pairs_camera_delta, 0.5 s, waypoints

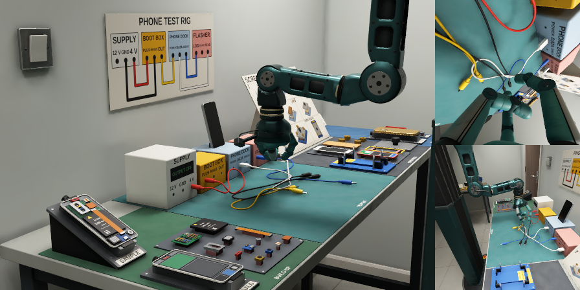R 155 38 1541, 14 64 76, 17 -77 61, 35, tips 0 29 107, 20 12 153, -21 12 152. Base. Camera 454, -1 -98 -22

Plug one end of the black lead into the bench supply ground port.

position x=+87 y=+0 z=+62 rotation rx=-0.5 ry=+32.9 rz=+7.7 grip=+1 thumb thumb_x=+0 thumb_y=+0 thumb_z=-1 index index_x=+0 index_y=+0 index_z=+0 middle middle_x=-1 middle_y=+1 middle_z=+0 | base forward=+0 left=+0 turn_left=+0.0
